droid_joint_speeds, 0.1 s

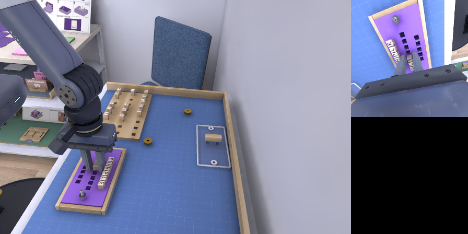R joints 14 49 94 0 38 -104, 482 -107 47, 0 0 -100, -100 0 0, 20. Torso joints 538. Base. Camera 689 -509 518, -4 80 -60, 100 8 5

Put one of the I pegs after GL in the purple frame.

[0.00, 0.00, 0.00, 0.00, 0.00, 0.00, 0.76, 0.000, 0.000, 0.000, 0.00]
